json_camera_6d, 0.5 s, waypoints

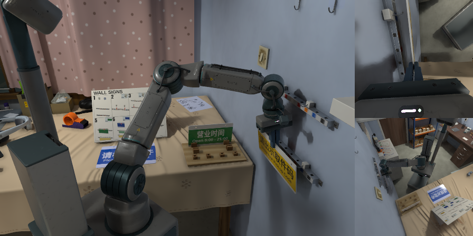R 354 94 933, 20 88 44, -97 24 -3, 3. Base. Camera 763, -3 -90 -43
{"arm": {"position": [0.354, 0.094, 0.933], "rotation": [0.133, 0.423, -0.896, -0.971, 0.235, -0.033], "gripper": 0.003}, "base": [0.000, 0.000, 0.000]}

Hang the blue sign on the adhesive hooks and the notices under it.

{"arm": {"position": [0.366, 0.096, 0.934], "rotation": [0.133, 0.428, -0.894, -0.970, 0.241, -0.029], "gripper": 0.000}, "base": [0.000, 0.000, 0.000]}
